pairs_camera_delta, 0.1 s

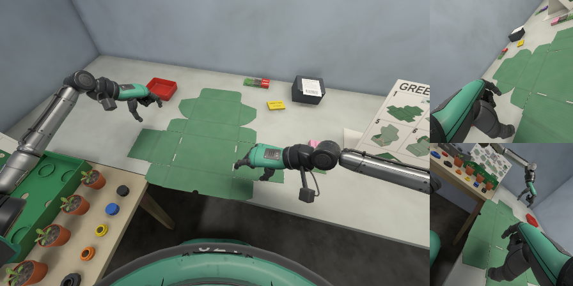R 110 93 550, -19 50 84, -91 -41 3, 49, tips 15 3 124, 15 90 125, 6 44 74, -10 40 66, -21 39 60. L -236 -115 635, 13 50 86, -72 64 -27, 48, tips 15 -3 124, 15 -90 125, 6 -43 75, -10 -40 66, -21 -39 60. Base. Head 1 51. Camera 569, 0 -58 -82

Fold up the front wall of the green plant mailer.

R: position x=+0 y=+5 z=+7 grip=+1 thumb thumb_x=+0 thumb_y=+0 thumb_z=+0 index index_x=+0 index_y=+1 index_z=+0 middle middle_x=+0 middle_y=+0 middle_z=+0 ring ring_x=+0 ring_y=+0 ring_z=+0 little little_x=+0 little_y=+0 little_z=+0 | L: position x=+29 y=+5 z=+57 rotation rx=+2.0 ry=+6.0 rz=+6.8 grip=+1 thumb thumb_x=+0 thumb_y=+0 thumb_z=+0 index index_x=+0 index_y=-1 index_z=+0 middle middle_x=+0 middle_y=+0 middle_z=+0 ring ring_x=+0 ring_y=+0 ring_z=+0 little little_x=+0 little_y=+0 little_z=+0 | base forward=+0 left=+0 turn_left=+0.0
